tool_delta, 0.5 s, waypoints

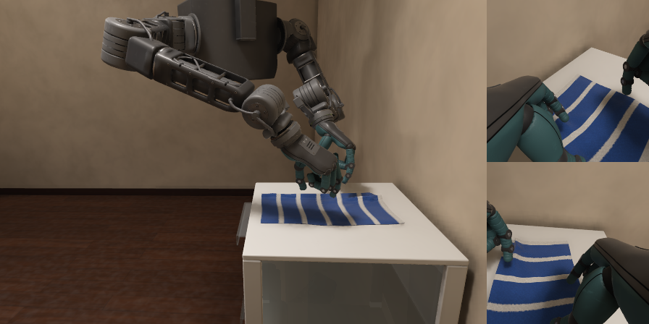R 155 262 672, 10 94 34, 86 9 -50, 34, tips 15 13 124, 15 80 125, 6 44 75, -10 40 67. L 211 266 771, -24 94 -25, -85 -9 51, 34, tips 15 -13 124, 15 -80 125, 6 -44 74, -10 -40 66. Base. Camera 1209, -1 28 96, 100 4 0

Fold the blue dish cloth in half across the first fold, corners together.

R507528524509502452499t500500500i500500500m500500500r500500500 L518514531525506458499t500500500i500500500m500500500r500500500 B500500500
